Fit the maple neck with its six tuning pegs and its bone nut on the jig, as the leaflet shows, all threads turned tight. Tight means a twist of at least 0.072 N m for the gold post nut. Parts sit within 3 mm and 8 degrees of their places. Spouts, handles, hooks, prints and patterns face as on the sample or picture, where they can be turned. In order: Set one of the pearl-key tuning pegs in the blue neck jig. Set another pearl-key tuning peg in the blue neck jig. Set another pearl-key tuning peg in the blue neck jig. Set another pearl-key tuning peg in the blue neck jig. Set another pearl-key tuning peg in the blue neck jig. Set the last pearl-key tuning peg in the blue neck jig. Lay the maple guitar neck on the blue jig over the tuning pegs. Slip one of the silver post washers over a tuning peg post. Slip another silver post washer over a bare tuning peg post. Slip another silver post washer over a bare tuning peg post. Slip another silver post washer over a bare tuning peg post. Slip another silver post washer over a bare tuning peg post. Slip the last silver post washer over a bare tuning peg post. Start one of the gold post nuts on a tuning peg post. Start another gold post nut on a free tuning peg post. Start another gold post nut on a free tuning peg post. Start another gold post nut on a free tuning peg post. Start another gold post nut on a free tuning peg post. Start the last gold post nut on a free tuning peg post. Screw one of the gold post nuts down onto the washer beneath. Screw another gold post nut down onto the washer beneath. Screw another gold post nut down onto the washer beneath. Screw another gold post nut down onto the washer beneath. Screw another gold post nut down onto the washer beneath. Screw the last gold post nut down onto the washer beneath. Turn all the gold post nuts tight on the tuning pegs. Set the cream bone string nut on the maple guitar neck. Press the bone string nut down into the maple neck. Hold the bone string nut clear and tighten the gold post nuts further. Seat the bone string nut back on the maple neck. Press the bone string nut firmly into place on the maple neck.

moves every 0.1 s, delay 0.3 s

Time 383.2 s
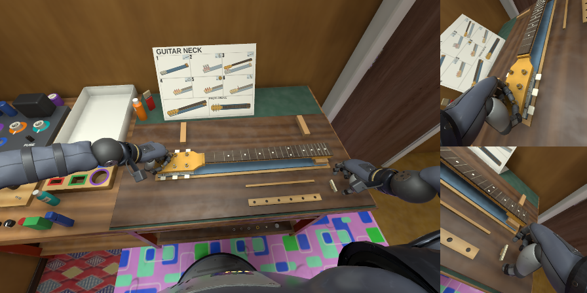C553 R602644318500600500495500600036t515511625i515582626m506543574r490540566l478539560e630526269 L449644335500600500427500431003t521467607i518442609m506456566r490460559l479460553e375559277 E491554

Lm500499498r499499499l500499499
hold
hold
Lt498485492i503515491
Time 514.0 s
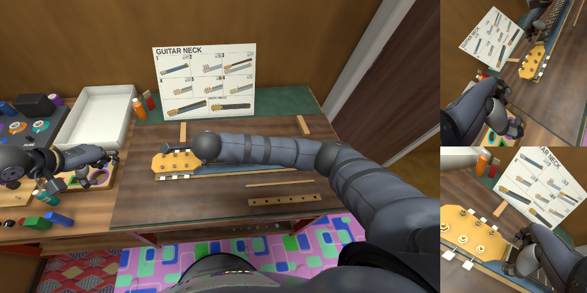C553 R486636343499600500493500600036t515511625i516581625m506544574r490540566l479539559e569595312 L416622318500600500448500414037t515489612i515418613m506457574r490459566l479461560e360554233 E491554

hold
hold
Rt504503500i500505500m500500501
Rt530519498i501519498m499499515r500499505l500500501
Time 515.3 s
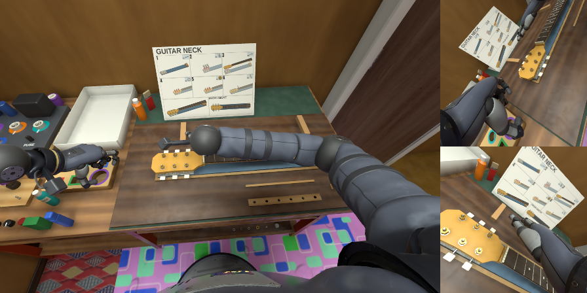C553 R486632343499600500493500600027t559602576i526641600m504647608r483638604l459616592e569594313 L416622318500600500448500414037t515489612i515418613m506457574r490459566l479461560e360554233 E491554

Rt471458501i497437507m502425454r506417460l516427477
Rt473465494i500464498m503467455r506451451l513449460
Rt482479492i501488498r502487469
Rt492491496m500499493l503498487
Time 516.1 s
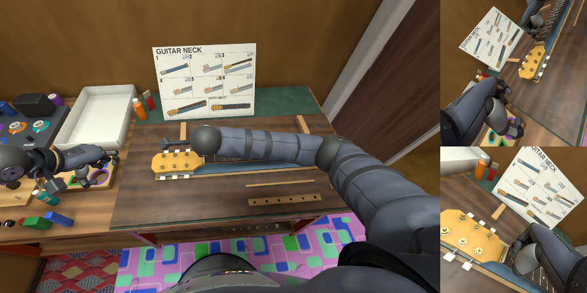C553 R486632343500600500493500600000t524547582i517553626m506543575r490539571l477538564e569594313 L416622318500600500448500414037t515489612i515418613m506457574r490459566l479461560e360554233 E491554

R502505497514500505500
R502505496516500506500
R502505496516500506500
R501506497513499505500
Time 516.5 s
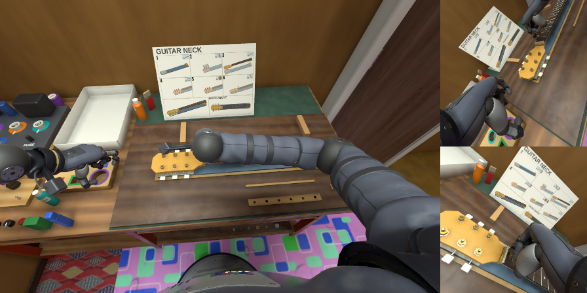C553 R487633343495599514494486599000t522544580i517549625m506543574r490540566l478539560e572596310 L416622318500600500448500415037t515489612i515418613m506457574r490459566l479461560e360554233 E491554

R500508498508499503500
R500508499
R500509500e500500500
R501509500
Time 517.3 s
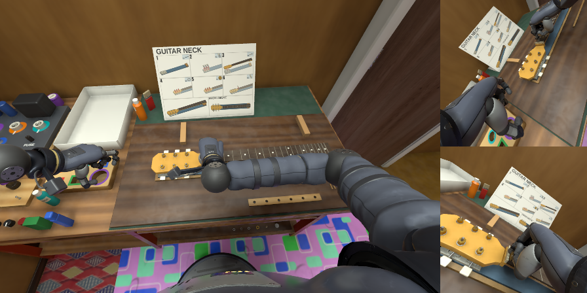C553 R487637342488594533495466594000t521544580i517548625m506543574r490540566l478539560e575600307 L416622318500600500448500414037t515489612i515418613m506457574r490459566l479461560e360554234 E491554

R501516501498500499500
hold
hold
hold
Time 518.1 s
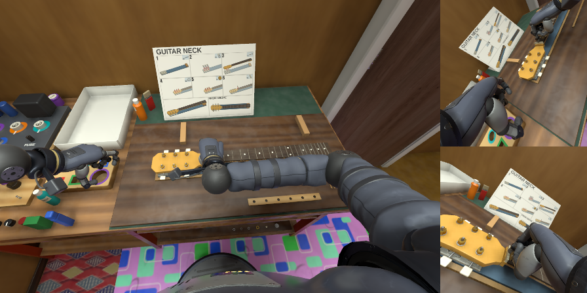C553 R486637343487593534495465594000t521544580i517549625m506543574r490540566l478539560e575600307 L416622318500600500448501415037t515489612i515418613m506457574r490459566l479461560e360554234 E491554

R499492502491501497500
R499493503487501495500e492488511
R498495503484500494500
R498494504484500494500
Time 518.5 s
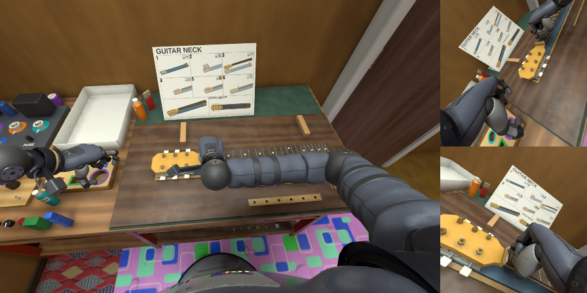C553 R487634342490596527495473596000t521544580i517547624m506543574r490540566l478539560e574599307 L416622318500600500448500415037t515489612i515418613m506457574r490459566l479461560e360554233 E491554

R498496503486500495500
R499497501490500497500
R500499500495499498500
R500500500
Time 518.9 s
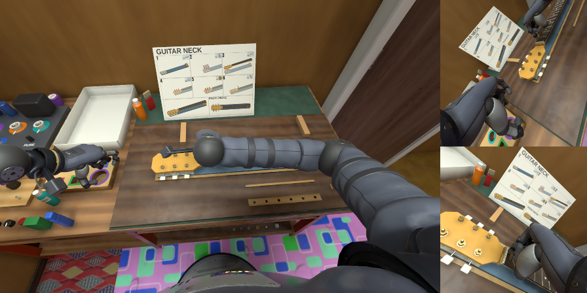C553 R486632342498600503494497600000t521544580i517547624m506543574r490540566l478539560e570595312 L416622318500600500448500414037t515489612i515418613m506457574r490459566l479461560e360554233 E491554

R500501500500500500500
hold
Ri500502501
Rt499501508i498510503
Rt497492529i497528505
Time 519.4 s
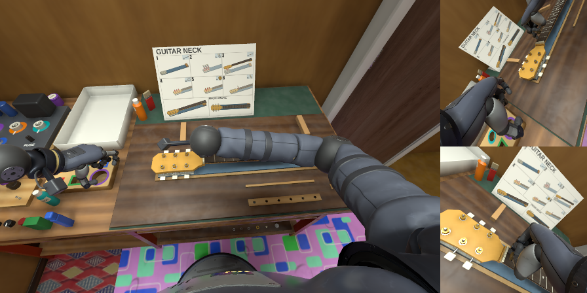C553 R486632342499600500493500600000t521544580i517547624m506543574r490540566l478539560e569594312 L416622318500600500448500414037t515489612i515418613m506457574r490459566l479461560e360554233 E491554

Rt496468542i498545502l501500500
Rt495450533i499546497
Rt497453514i501532495
Rt498474500
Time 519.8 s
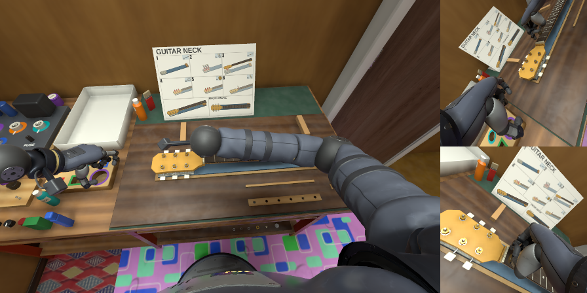C553 R486632342499600500493500600022t518526618i515582629m506544574r490540566l478539560e569594312 L416622318500600500448500414037t515489612i515418613m506457574r490459566l479461560e360554233 E491554

Rt499489497
Rt500496499
Rt500506501i500496501
R500503500t500516501i499489501
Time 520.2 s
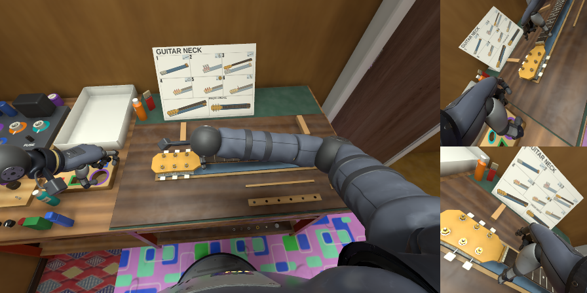C553 R486632342499600500493500600070t515489623i516605624m506544574r490540566l478539560e569594312 L416622318500600500448500414037t515489612i515418613m506457574r490459566l479461560e360554233 E491554

R500504500i500489501
R500505500t500511500i500487500
R500506500i500487500
R500506500t500507500i500494500
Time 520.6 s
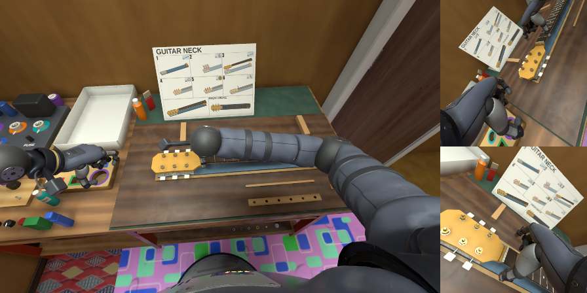C553 R486633342499600500493500600052t515502624i515595625m506544574r490540566l478539560e569594312 L416622318500600500448500414037t515489612i515418613m506457574r490459566l479461560e360554233 E491554

R500506500t500506500i500494500
R500507500t500505500m500500499r500500499l501500499
R501507500t500502500i500497500m500500499l501500500
R501507500t500502500i500497500l500500499
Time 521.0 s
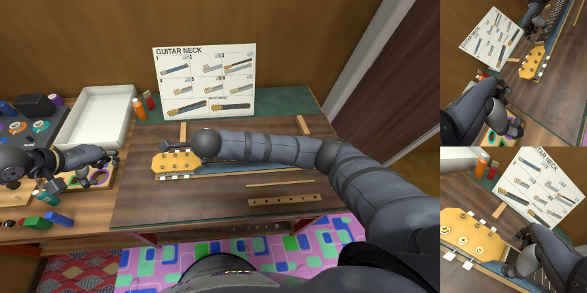C553 R486635343499600500493500600039t515510624i515584625m506544574r490540566l478539560e569595312 L416622318500600500448500414037t515489612i515418613m506457574r490459566l479461560e360554233 E491554

R500507500t500503500i500496500m500500498r500501498l500501498
R500506500t500499500i500501500m500500501r500500501l500501500
R500505500t500499500m500500501r500500501l500500501
R500504500
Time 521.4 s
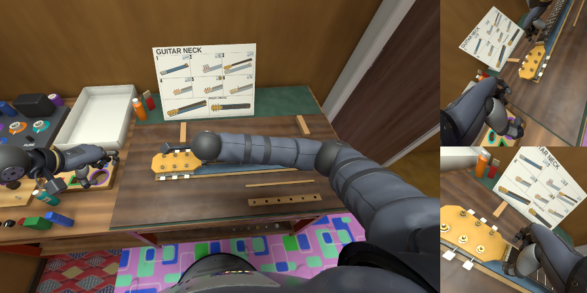C553 R486637343499600500493500600033t515513624i515579625m506544573r490540565l479539559e569596311 L416622318500600500448500414037t515489612i515418613m506457574r490459566l479461560e360554233 E491554

R500504500
hold
hold
Rt500504500i500496500
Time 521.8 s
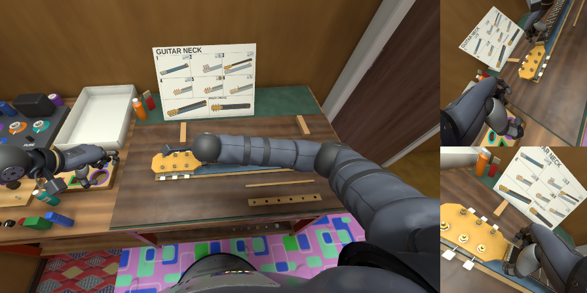C553 R486639343499600500493500600035t515512624i515582625m506544574r490540566l478539560e569597310 L416622318500600500448500414037t515489612i515418613m506457574r490459566l479461560e360554233 E491554

Rt500505500i500495500
Rt500505500i500495500
Rt500504500i500495500
Rt500504500i500495500
Rt500504500i500495500
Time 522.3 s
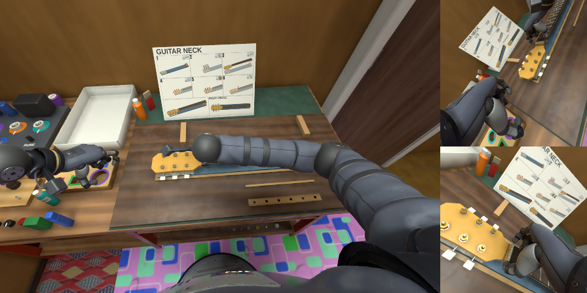C553 R486639343499600500493500600030t515516624i515578625m506544574r490540566l478539560e569597310 L416622318500600500448500414037t515489612i515418613m506457574r490459566l479461560e360554233 E491554

Rt500500499i499500500
Rt500504499i500496499m500500499r500500499l501500499
Rm500500497r500500497l501500498
Rl501500497
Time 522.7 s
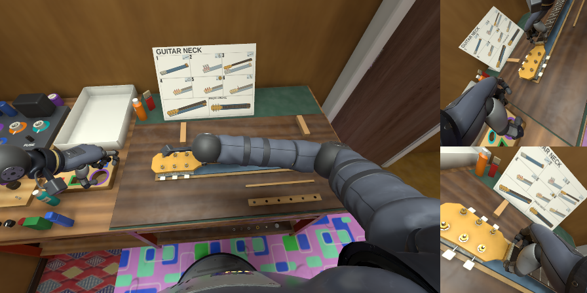C553 R486639343499600500493500600025t515518625i515574625m506544574r490540566l478539560e569597310 L416622318500600500448500414037t515489612i515418613m506457574r490459566l479461560e360554233 E491554

Rm500500497r500500497
Rm500500497r500501498l500501498
Rr500501498
hold
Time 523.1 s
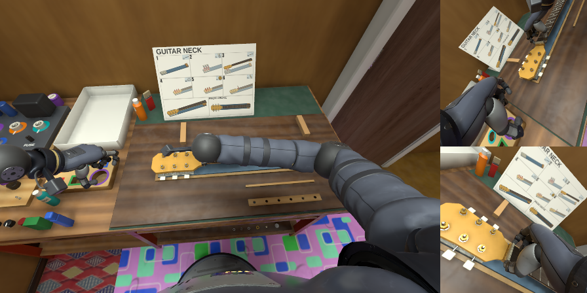C553 R486639343499600500493500600025t515518624i515573625m506544571r490540563l479539557e569597310 L416622318500600500448500414037t515489612i515418613m506457574r490459566l479461560e360554233 E491554

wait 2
R500500500
R500499500
R500499500
hold
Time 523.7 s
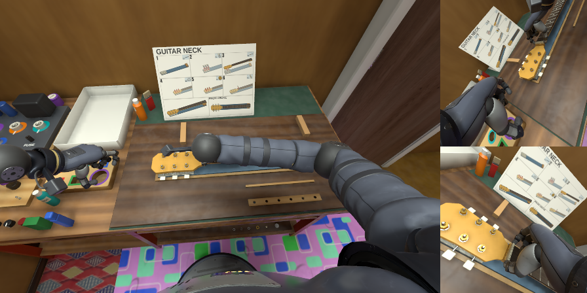C553 R486639343499600500493500600025t515518624i515573625m506544569r490541561l479540556e569597310 L416622318500600500448500414037t515489612i515418613m506457574r490459566l479461560e360554233 E491554

hold
hold
R500497500t500509499i501493499m500500499r500501499l500500499e500496504
R501494500t501514498i502488498m500501498r500501498l500501498e500494504
R501493500t501515498i502486498m500500497r500500497
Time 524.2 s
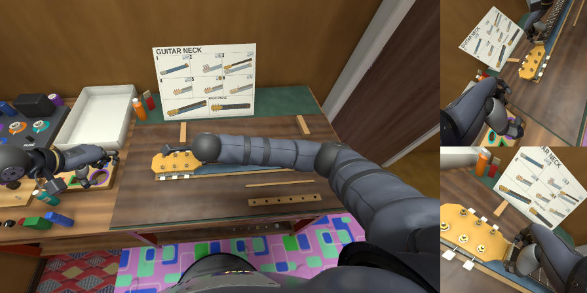C553 R486638343499600500493500600025t515518624i515573625m506544569r490541561l479540556e569597311 L416622318500600500448500414037t515489612i515418613m506457574r490459566l479461560e360554233 E491554

R500494500m500500497r499500497l500501498
R500496500i501485497m500500497l500501498
R500499500r500501498l500501498
Rt501514497m500501498
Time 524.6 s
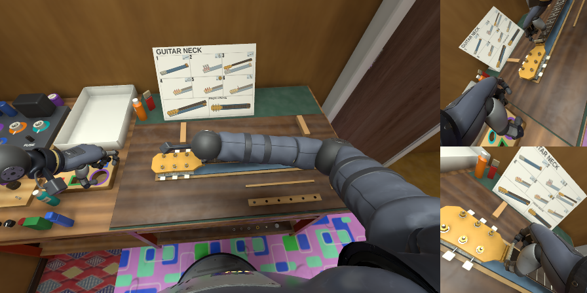C553 R486635343499600500493500600023t515520624i516573625m506544565r490541558l478541553e569595312 L416622318500600500448500414037t515489612i515418613m506457574r490459566l479461560e360554233 E491554

hold
Ri502486497r500501499
hold
hold
R500504500t501518496i502481495
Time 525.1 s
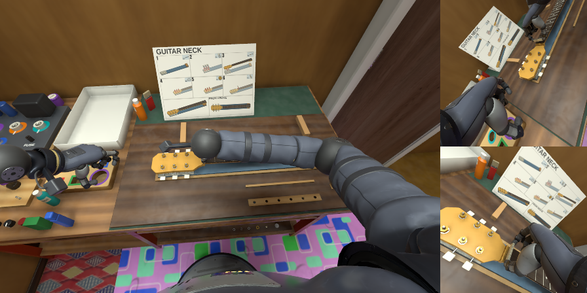C553 R486635343499600500493500600024t515520624i515573625m506545563r490542556l478542551e569595312 L416622318500600500448500414037t515489612i515418613m506457574r490459566l479461560e360554233 E491554

R499507500t501519496i502480495
R499508500t501520496
R500506500500501500500
R500504500
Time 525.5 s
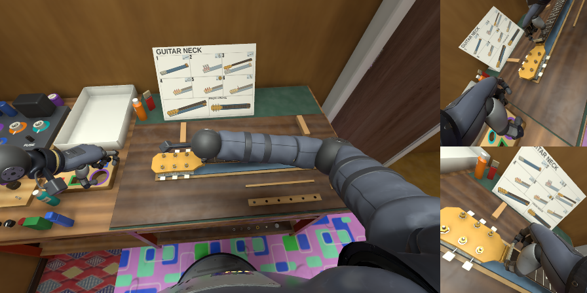C553 R486636343499600500493500600024t515520624i515572625m506545563r490543556l478542551e569595312 L416622318500600500448500415037t515489612i515418613m506457574r490459566l479461560e360554233 E491554

R501502500
hold
R501501500
R501502500
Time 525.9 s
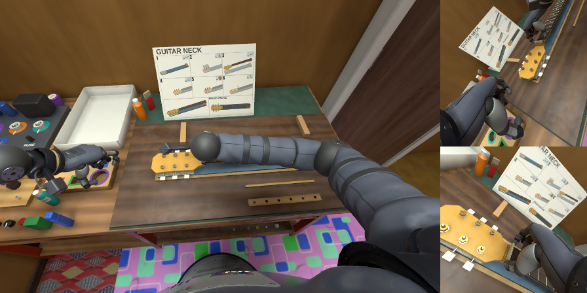C553 R486638343499600500494500600023t515520624i515572625m506545563r490543556l478542551e569596311 L416622318500600500448500414037t515489612i515418613m506457574r490459566l479461560e360554233 E491554

hold
R500502500
R500503500
R500503499
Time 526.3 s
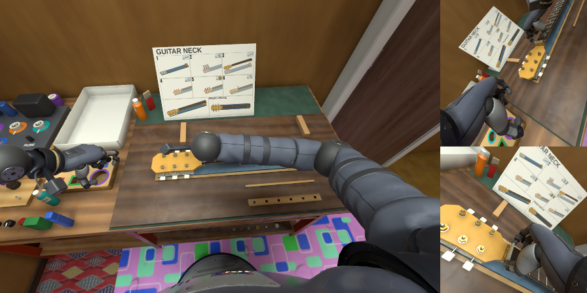C553 R486638343499600500494500600023t515520624i515572625m506545563r490543556l478542551e569596311 L416622318500600500448500414037t515489612i515418613m506457574r490459566l479461560e360554233 E491554

R500503499
hold
hold
hold
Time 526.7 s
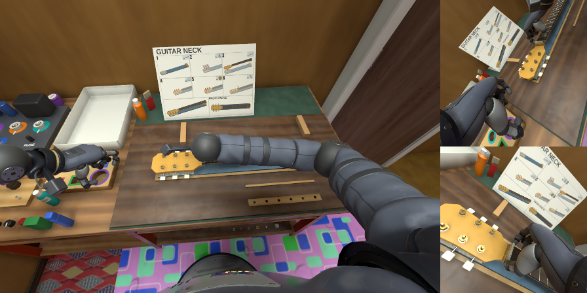C553 R486639343499600500494500600023t515520624i515572625m506545563r490543556l478542551e569596311 L416622318500600500448500414037t515489612i515418613m506457574r490459566l479461560e360554233 E491554

hold
hold
Rt501510498i502490498
Rt500499500i500499500
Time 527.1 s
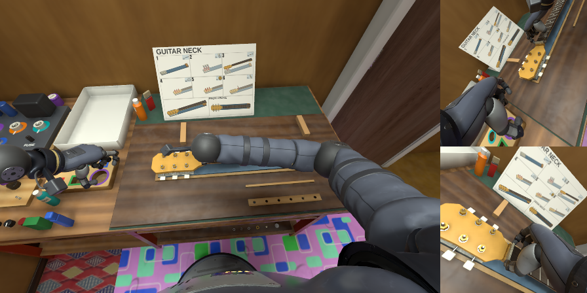C553 R486639343499600500494500600023t515520624i515572625m506545563r490543556l478542551e569596311 L416622318500600500448500414037t515489612i515418613m506457574r490459566l479461560e360554233 E491554

Rt500498500i500501500
Rt500498500i500503500
Rt500497500i500504500
Rt500493500i500508500m500499503r500499502l500499501
Rt500494500i500506500m500499507r500497503l501497503
Rt500497500m500498507r500498506l500499503
